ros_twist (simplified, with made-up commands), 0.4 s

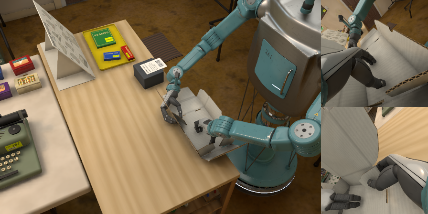R 538 -91 799, -6 98 -20, 93 -2 -37, 16, tips 15 31 123, 21 61 124, 4 63 125. L 467 36 777, 1 0 -100, -6 100 0, 65, tips 15 -7 124, 21 -86 125, 5 -88 125. Base. Camera 994 656 1899, -29 -58 -76, -89 45 -1

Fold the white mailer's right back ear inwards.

right_twist: {linear: {x: 0.001, y: 0.006, z: 0.000}, angular: {x: 0.00, y: 0.00, z: 0.00}}
right_gripper: {position: 0.000}
right_thumb: {thumb_x: 0.001, thumb_y: 0.016, thumb_z: -0.002}
right_index: {index_x: 0.001, index_y: -0.014, index_z: -0.001}
right_middle: {middle_x: 0.000, middle_y: -0.011, middle_z: -0.002}
left_twist: {linear: {x: 0.000, y: 0.000, z: 0.000}, angular: {x: 0.00, y: 0.00, z: 0.00}}
left_gripper: {position: 0.068}
left_thumb: {thumb_x: 0.000, thumb_y: 0.000, thumb_z: 0.000}
left_index: {index_x: 0.000, index_y: 0.000, index_z: 0.000}
left_middle: {middle_x: 0.000, middle_y: 0.000, middle_z: 0.000}
cmd_vel: {linear: {x: 0.000, y: 0.000}, angular: {z: 0.000}}
